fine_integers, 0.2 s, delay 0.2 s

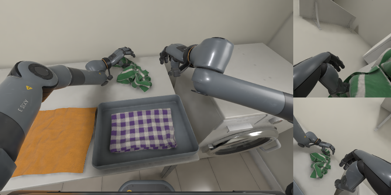R 544 -84 1005, 32 13 -94, 86 37 34, 41, tips 17 18 123, 26 76 125, 6 76 125, -15 76 121. L 791 101 863, 53 -58 -62, -40 47 -79, 47, tips 16 -15 124, 26 -78 125, 6 -79 125, -15 -79 121. Base. Head 0 52. Camera 126 0 1333, 62 0 -78, 0 -100 0
54401,-8425,100537,16062,24334,4221,4113,1653,1809,12320,2615,7573,12501,560,7570,12464,-1516,7588,12142,79106,10064,86320,-9046,24053,-11604,4717,1639,-1487,12369,2640,-7833,12477,560,-7876,12496,-1543,-7871,12099,0,0,0,-7,9019

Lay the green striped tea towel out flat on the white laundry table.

54404,-8436,100533,16063,24336,4224,4108,1669,1845,12323,2597,7581,12498,560,7595,12459,-1500,7601,12141,79486,8941,85703,-9140,24329,-11246,4738,1646,-1467,12370,2600,-7801,12476,560,-7880,12492,-1518,-7891,12101,-2,0,-4,-27,9015
